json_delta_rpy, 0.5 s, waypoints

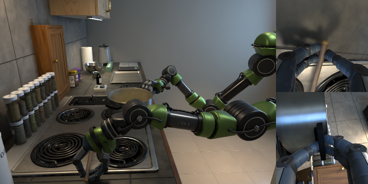R 722 -224 101, 72 70 5, -3 -4 100, 4, tips 0 -11 144, 12 10 146, -12 10 146. L 939 312 22, 37 8 -93, 91 18 38, 6, tips 0 12 144, 12 -9 146, -12 -12 146. Camera 813 777 441, -5 -94 -33, -100 5 0

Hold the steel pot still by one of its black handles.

{"right": {"position": {"x": -0.5, "y": -0.4, "z": 0.4}, "rotation": {"roll": 0.1, "pitch": 0.0, "yaw": 0.0}, "grip": 0.00, "thumb": {"thumb_x": 0.0, "thumb_y": 25.9, "thumb_z": -14.9}, "index": {"index_x": 0.0, "index_y": -20.7, "index_z": -10.6}, "middle": {"middle_x": 0.0, "middle_y": -20.7, "middle_z": -10.6}}, "left": {"position": {"x": -3.6, "y": -0.8, "z": 20.9}, "grip": 0.00, "thumb": {"thumb_x": 0.0, "thumb_y": -23.0, "thumb_z": -12.0}, "index": {"index_x": 0.0, "index_y": 21.8, "index_z": -10.9}, "middle": {"middle_x": 0.0, "middle_y": 20.0, "middle_z": -10.0}}}
